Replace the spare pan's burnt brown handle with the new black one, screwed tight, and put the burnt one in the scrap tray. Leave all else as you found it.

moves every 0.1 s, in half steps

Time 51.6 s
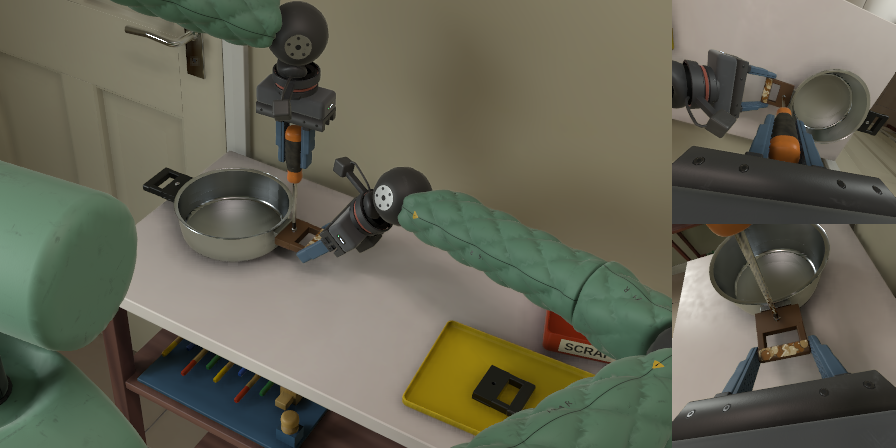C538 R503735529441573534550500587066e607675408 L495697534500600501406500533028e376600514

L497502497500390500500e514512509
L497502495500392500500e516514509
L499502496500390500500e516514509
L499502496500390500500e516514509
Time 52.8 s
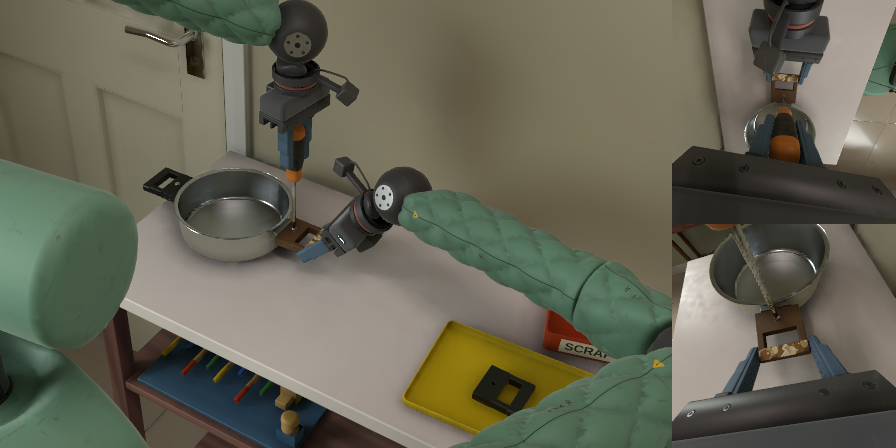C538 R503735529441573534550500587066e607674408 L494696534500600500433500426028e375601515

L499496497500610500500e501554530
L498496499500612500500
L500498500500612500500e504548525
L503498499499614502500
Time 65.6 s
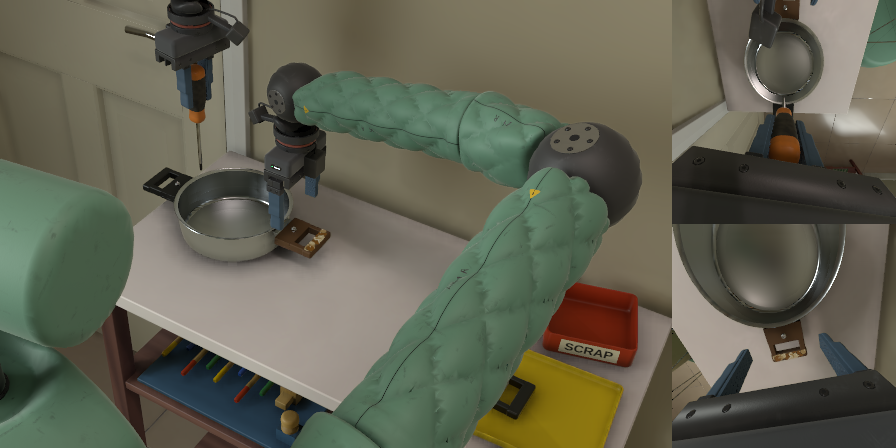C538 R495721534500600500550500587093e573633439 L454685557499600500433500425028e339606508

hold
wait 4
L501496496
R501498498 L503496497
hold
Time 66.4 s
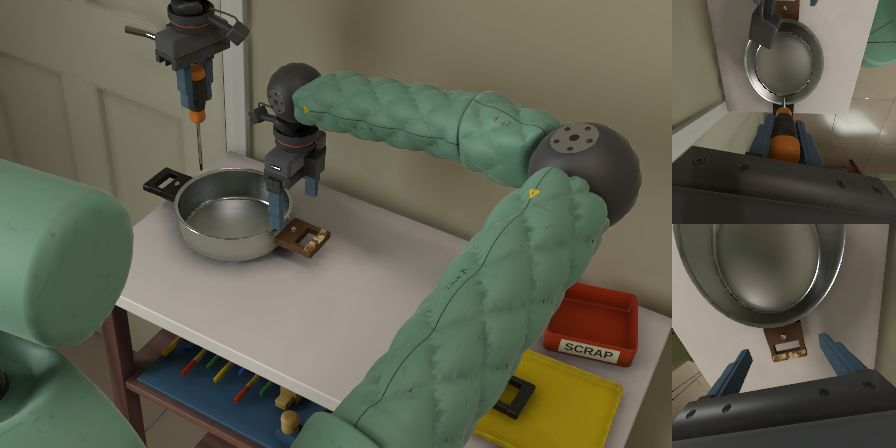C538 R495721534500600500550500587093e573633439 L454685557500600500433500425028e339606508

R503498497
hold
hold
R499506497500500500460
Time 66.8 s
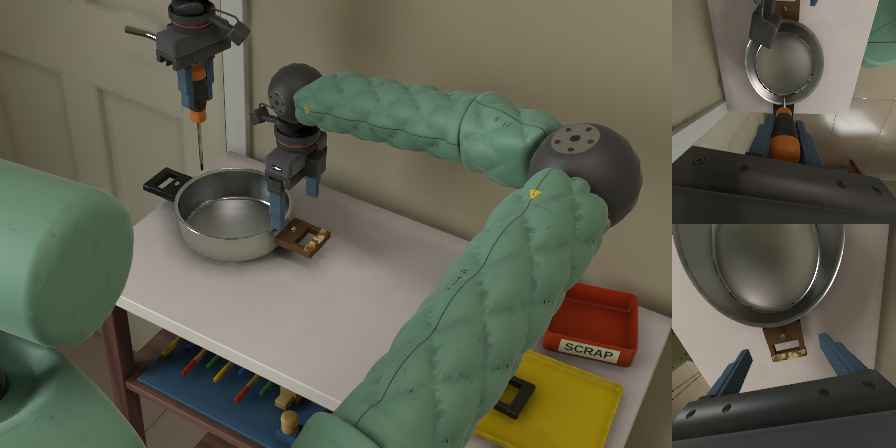C538 R495721534500600500550500587093e574633438 L455685557500600500433500425028e339606508

R499520497498498499460
R499534497498498499460
R499540497500500500460
R501532498500500500473
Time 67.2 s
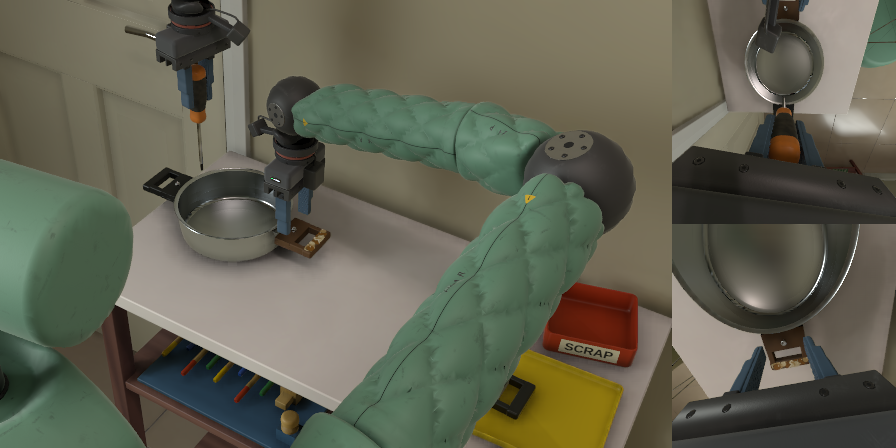C538 R495728534500600499549501587052e573637440 L455685557500600500433500425028e339606508

R501520498
hold
R499500496
hold
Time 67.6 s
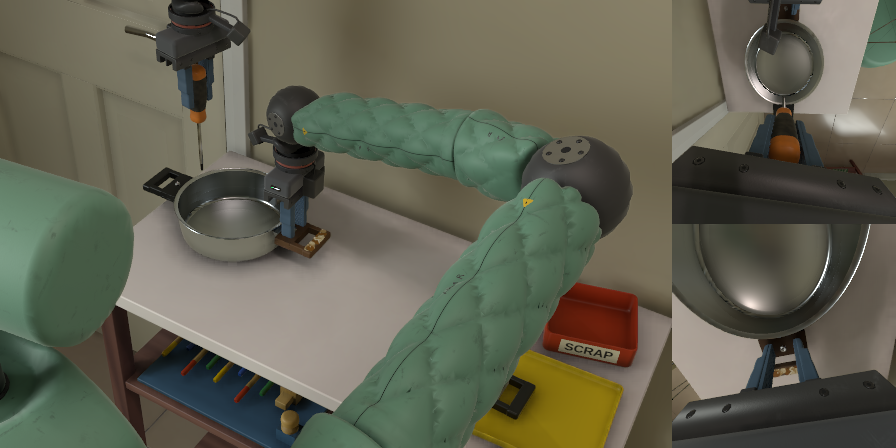C538 R495731534500600499549501587027e573639441 L455685557500600500433500425028e339606508

hold
hold
R501496498502500501473
hold
hold
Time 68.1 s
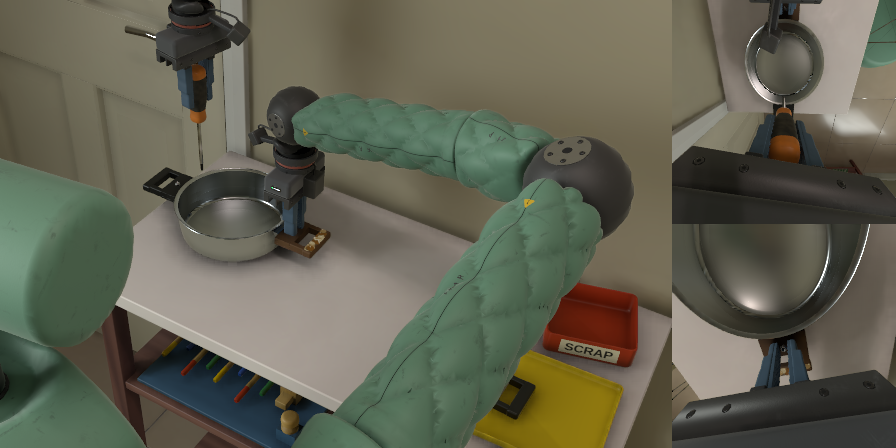C538 R495731534500600500549500587008e573639441 L455685557499600500433500425028e339606508

hold
R501498498
hold
R501496496
R501492496
R501488498
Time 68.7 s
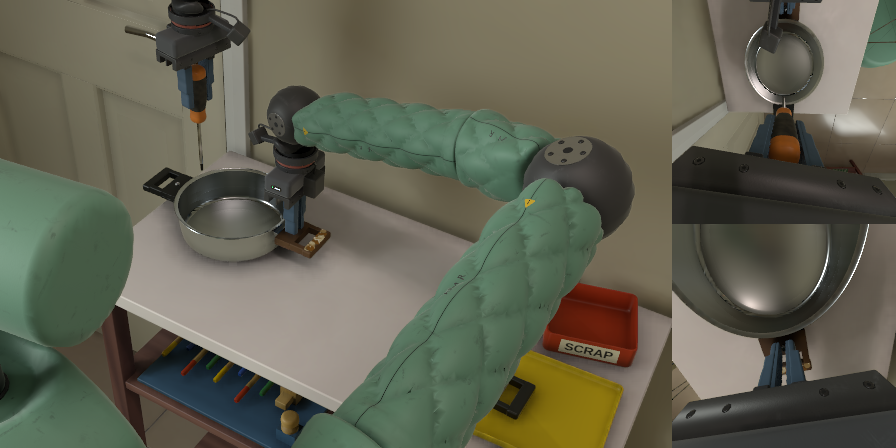C538 R495730534500600500549500587007e573639440 L455685557500600500433500425028e339606508

R501486498
R501486498
R501488496
R501490496
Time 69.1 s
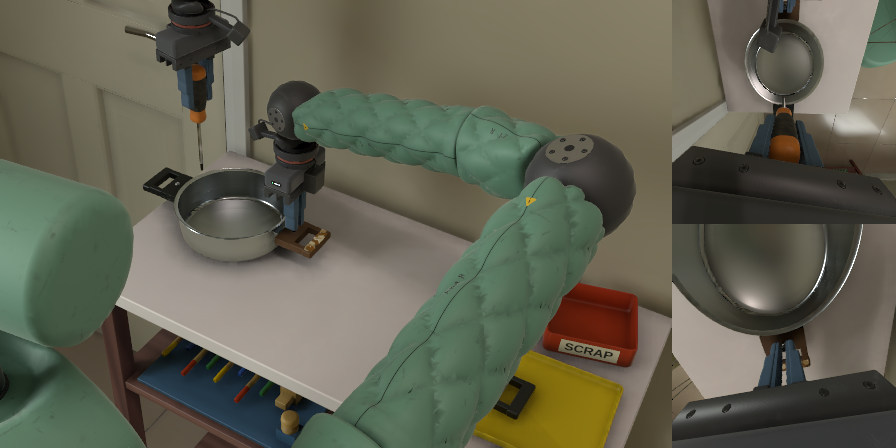C538 R495728534500600500549500587007e573638440 L455685557500600500433500425028e339606508

hold
hold
hold
R498490487
R494482468e501492496
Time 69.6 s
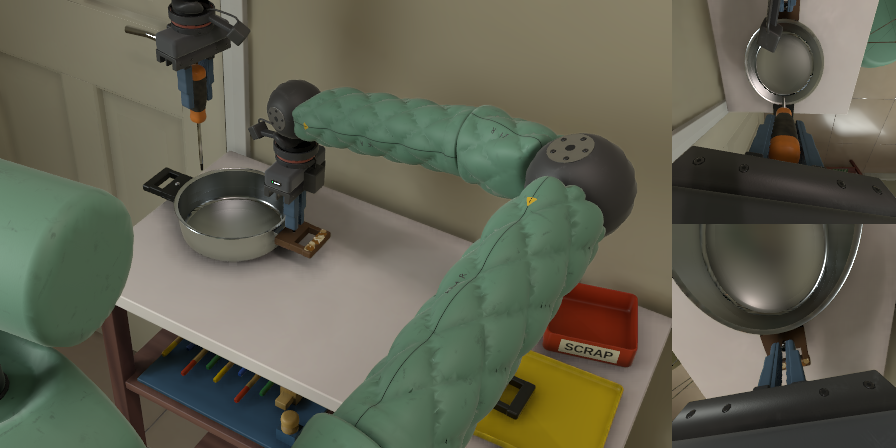C538 R495727533500600500549500587007e574637440 L455685557500600500433500425028e339606508

R485484436e511486487
R479496411e519490481
R480524415
R486548441
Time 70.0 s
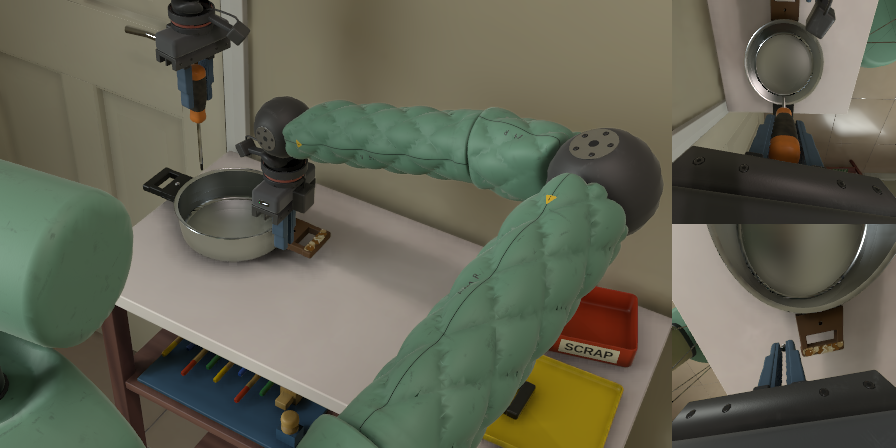C538 R491728518500600501549499587007e578633435 L454685556500600500433500425028e339606508

R493564470
R499562491
R501548498
R501528498
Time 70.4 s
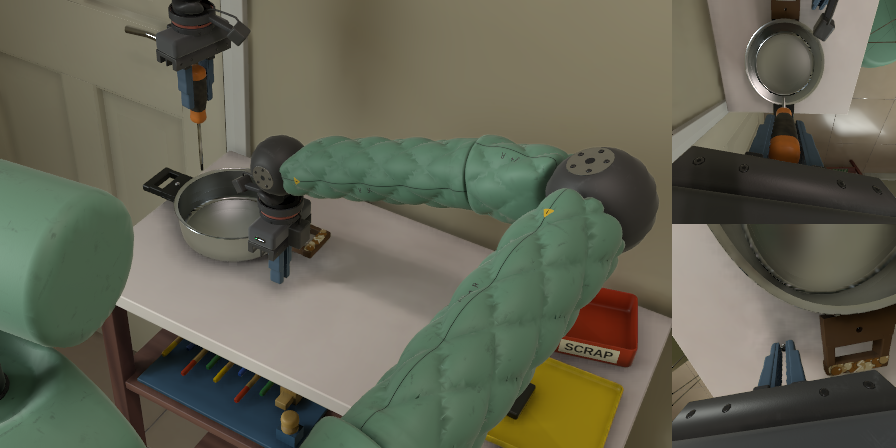C538 R490741515500600500549501587007e579640436 L455685557499600500433500425028e339606508

R499508496
hold
R501500496
hold
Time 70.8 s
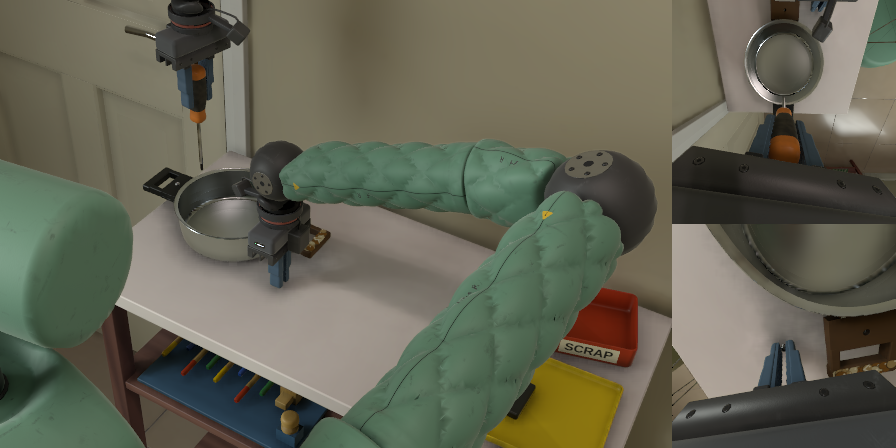C538 R490742514500600500549500587007e579640437 L454685556500600500433500425028e339606508

R501498498
hold
hold
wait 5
R501496498500500500519
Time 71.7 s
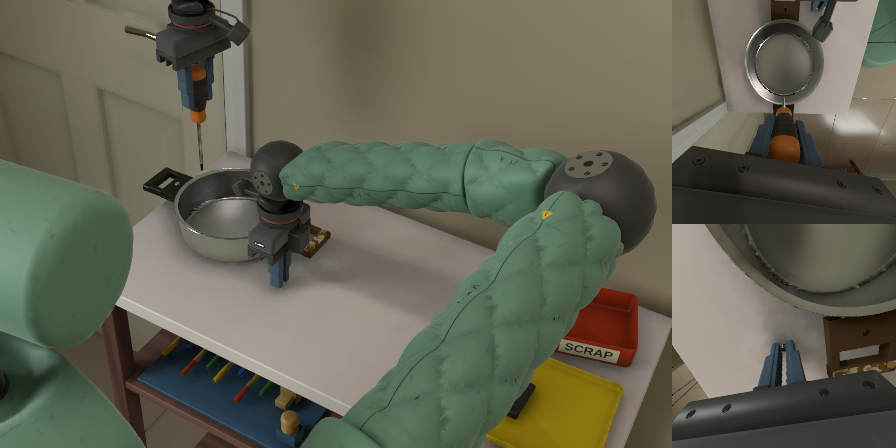C538 R490742514500600500549500587007e579641437 L455685557500600500433500425028e339606508

hold
hold
hold
hold
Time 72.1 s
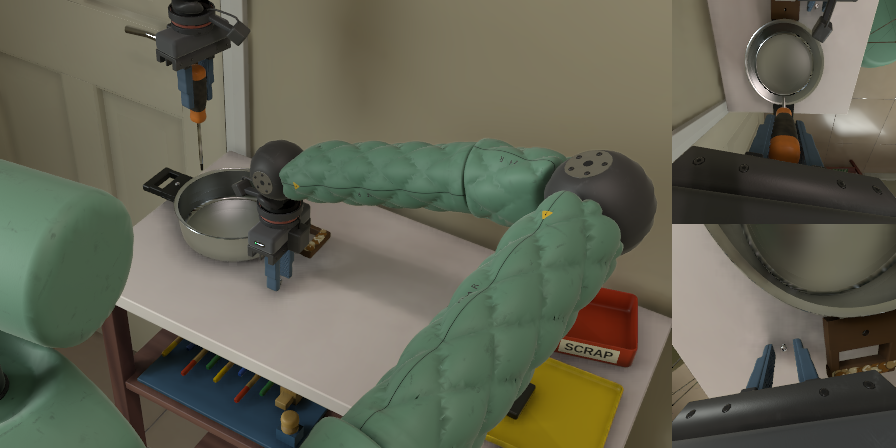C538 R490742514500600500549500587026e579640437 L455685557500600500433500425028e339606508

R501488496
R501472498
R503444499
R503414499500498500500
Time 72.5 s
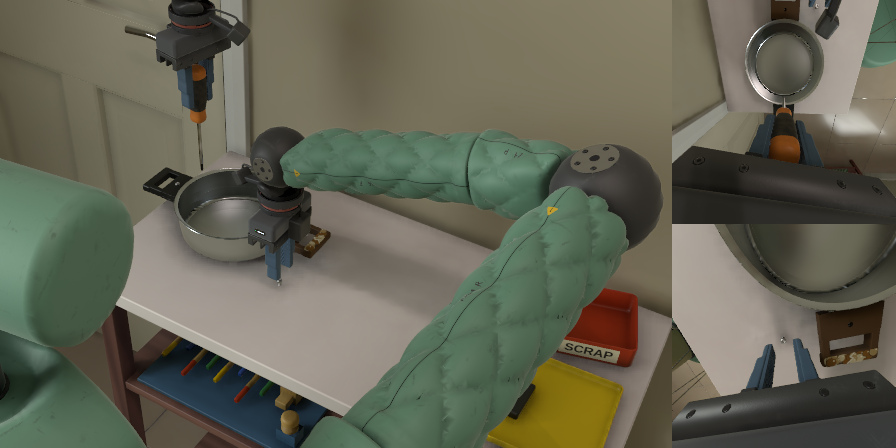C538 R490734515500600500549500587026e579638435 L455685557500600500433500425028e339606508

R508414503500480500500
R513440511500456500500e501494496
R520470517500440500500e501512503
R523488520500434500500
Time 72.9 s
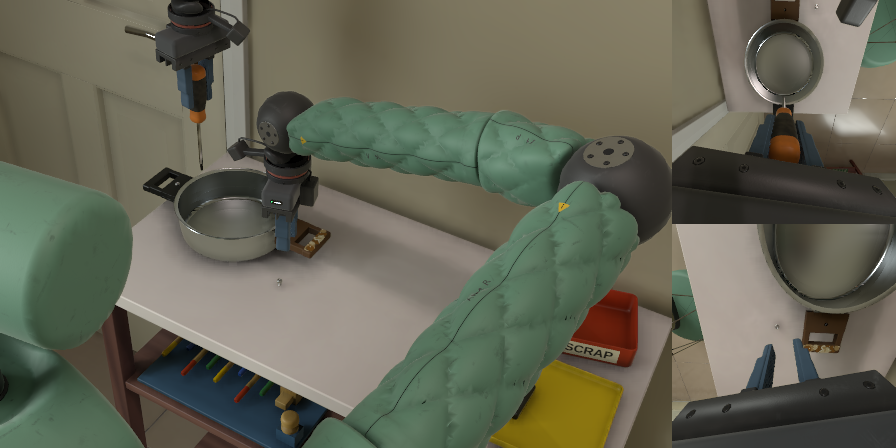C538 R493723517500600500517500599026e580633432 L454685557500600500433500425028e339607508

R525496521500432500500
R523496520500432500500
R520498517502432501500
R522498518502430501500e499526510
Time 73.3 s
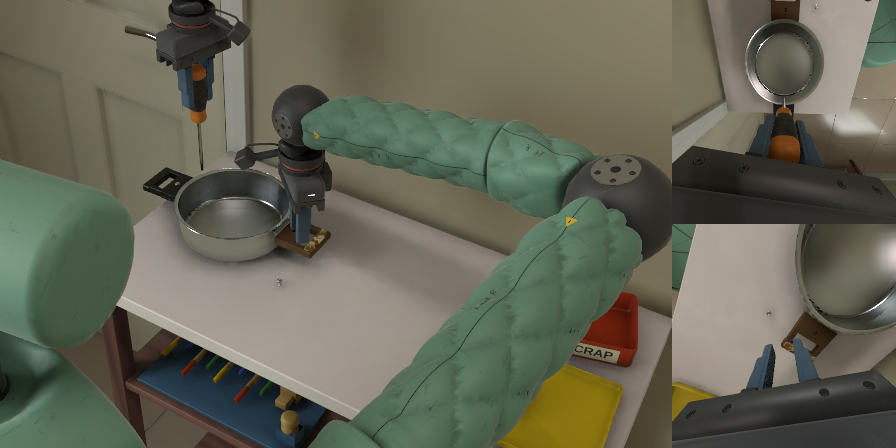C538 R498723522500600500467500594026e583639432 L455685557500600500433500425028e339606508

R523498518500430500500
R521496520501432498500
R522498518502436501500
R520496515502440501500
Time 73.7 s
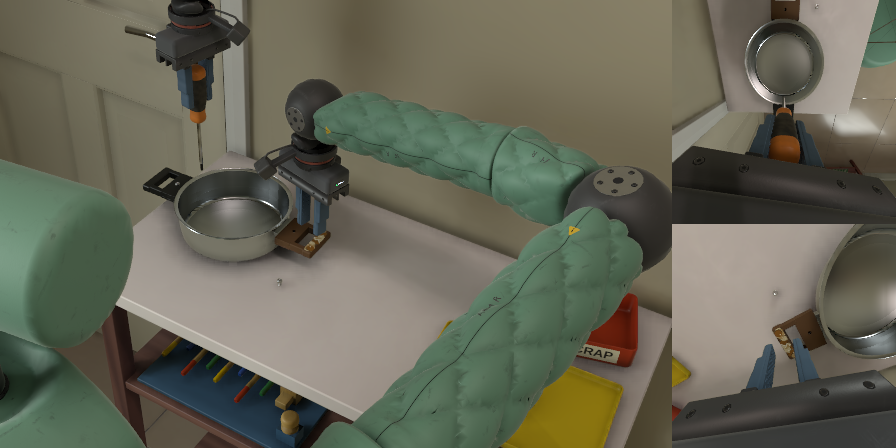C538 R503723527500600500426499567026e584642432 L454685557500600500433500425028e339606508

R517498512500452500500
R510498508500468500500
R506496502501484498500
R503496499
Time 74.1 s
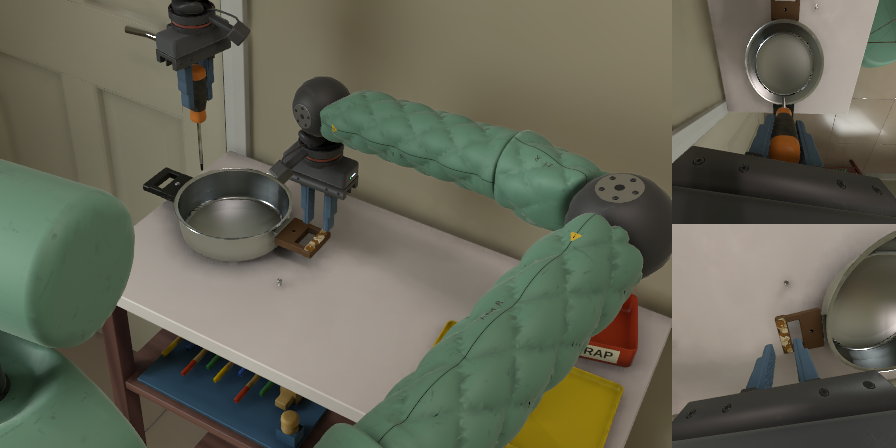C538 R505723529500600500413500550026e584645432 L455685557500600500433500425028e339606508

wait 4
R501496498
hold
hold
R501498498
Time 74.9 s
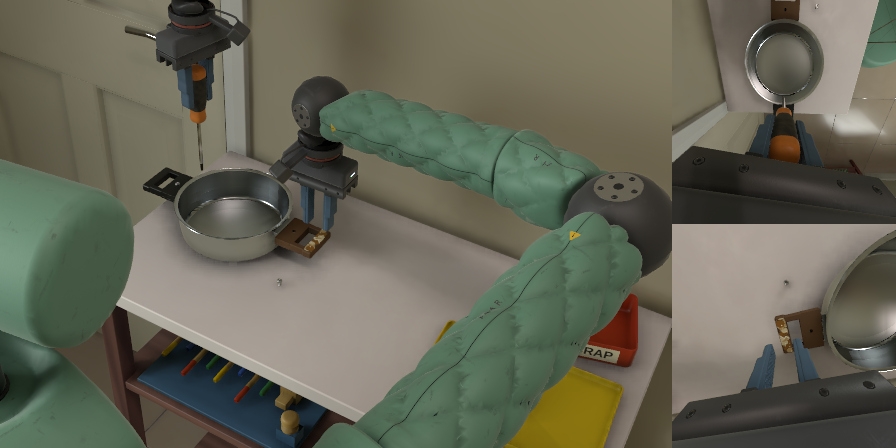C538 R505723529500600500413500550026e584645433 L455685557500600500433500425028e339606508

R499508497
R499522497499498502500e494520511
R499536497
R499544497
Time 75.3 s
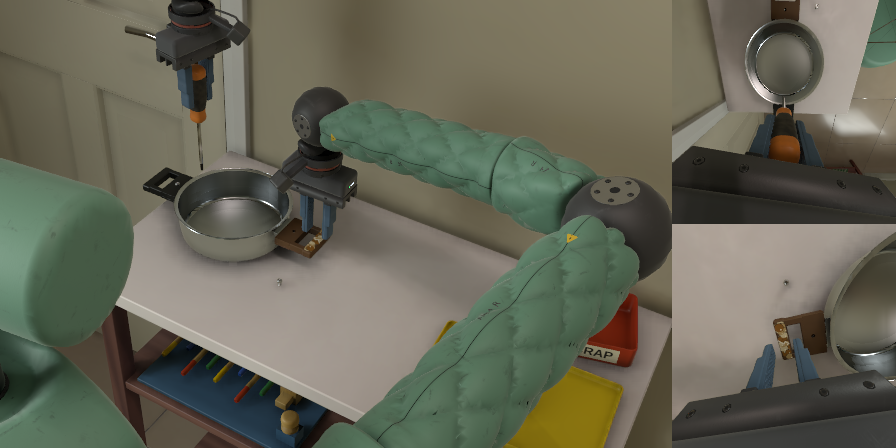C538 R504729529500600500413500549026e584646433 L455685557500600500433500425028e339606508

R499540496
R501522496
R501506498
hold
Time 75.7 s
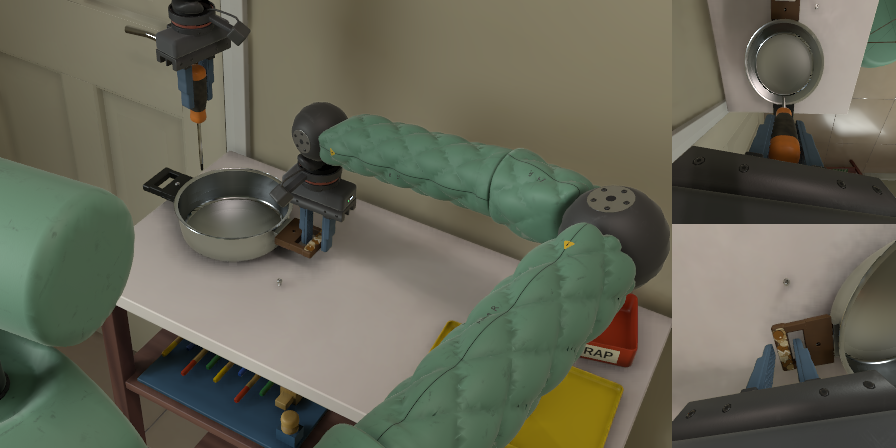C538 R504734529500600500413500549026e584650434 L455685557500600500433500425028e339606508

hold
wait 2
R501498496500500500474
hold
hold
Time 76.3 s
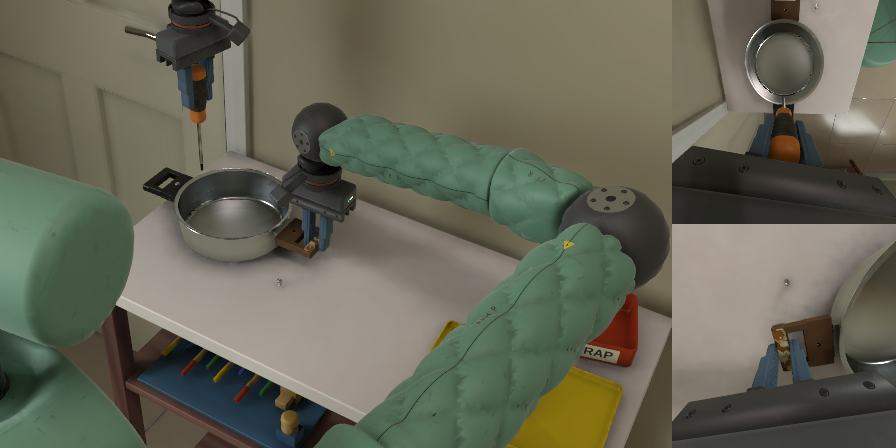C538 R504734529500600500413500549017e584650434 L455685557500600500433500425028e339606508

R499496497
hold
hold
R501496498
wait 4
R506494496
R511494491
